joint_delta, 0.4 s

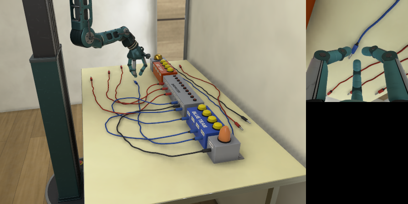R joints -43 -13 102 -25 -58 -138, 310 162 848, 0 0 -100, -99 -15 1, 26, tips 0 -22 152, 18 10 152, -18 11 152. Torso joints 823. Base. Camera 123 -1321 1417, 17 88 -45, 98 -19 -1

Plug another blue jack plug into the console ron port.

R488504482499518499501t500500500i500500500m501500500 B500500500
